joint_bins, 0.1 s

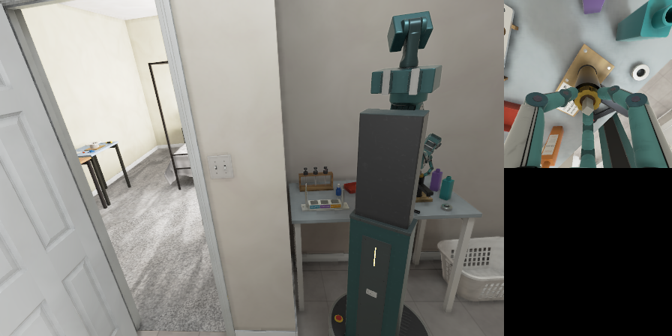R joints 6 30 74 28 -76 133, 593 -4 171, 0 -1 -100, -76 -65 1, 36, tips 0 -26 152, 22 13 152, -23 13 152. Torso joints 820. Base. Camera -1124 -257 911, 66 65 -38, 66 -74 -11

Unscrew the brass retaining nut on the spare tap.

130 138 110 138 109 89 34 128 128 128 128 128 128 129 127 128 128 128 128 128
